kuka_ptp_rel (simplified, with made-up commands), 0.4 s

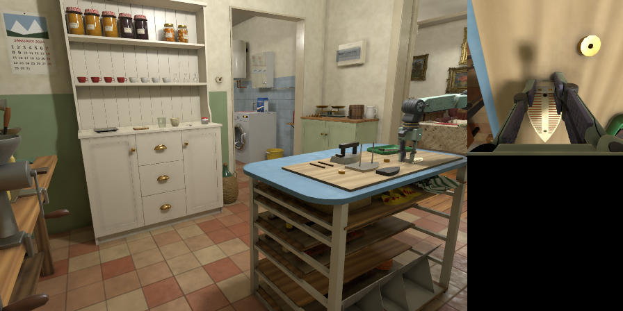R joints 83 100 -87 131 -80 86 -12, 570 -103 814, 0 0 -100, 86 -50 0, 29. Torso joints 595. Base. Camera 698 1400 1129, 47 -86 -22, -88 -48 -3

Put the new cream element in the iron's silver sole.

PTP_REL {A1 0.62, A2 3.78, A3 8.22, A4 -2.21, A5 8.21, A6 4.15, A7 -1.36}
GRIP(20.2)
